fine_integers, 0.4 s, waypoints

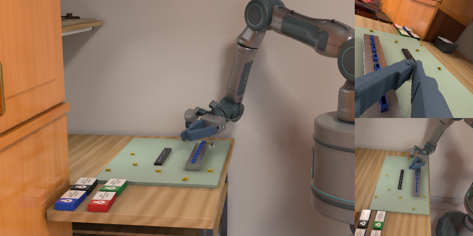R 604 5 71, 27 94 -22, 96 -25 10, 2. Base. Camera -243 1725 536, 44 -87 -21, -89 -45 -1
60358,525,7088,-15494,-12993,-13413,176,0,0,0

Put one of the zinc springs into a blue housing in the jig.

56845,-2351,6693,-16541,-12141,-14106,14,4,-23,0
